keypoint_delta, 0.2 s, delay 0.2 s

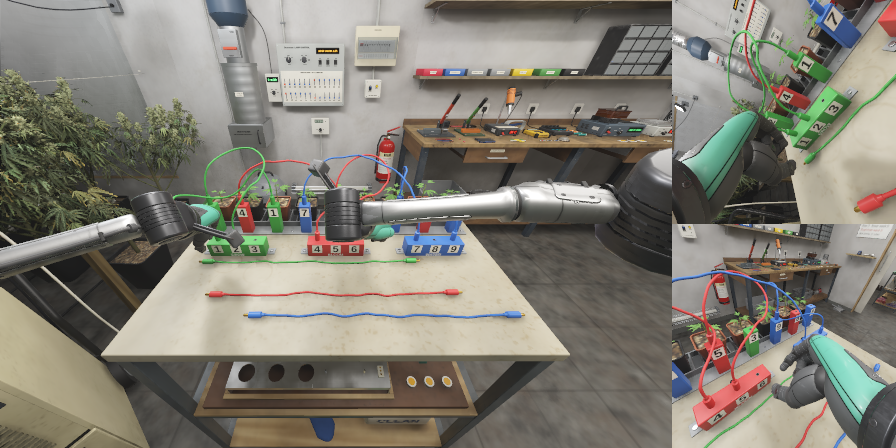R 55 316 417, -19 85 49, 85 -11 51, 11, tips 15 28 125, 15 66 125, 6 43 71, -10 41 65, -22 40 58. L -311 346 414, -38 90 20, -6 19 -98, 12, tips 15 -27 124, 15 -66 125, 7 -44 74, -10 -40 66, -22 -39 60. Base. Head 0 28. Camera 451, 0 58 81, 100 0 0

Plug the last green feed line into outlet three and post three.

R514474524541531431536526451t500500500i500499500m500501503r500500501l500499501 L502514499478490507492492515t500500500i500500500m500500500r500500500l500500500 B500500500
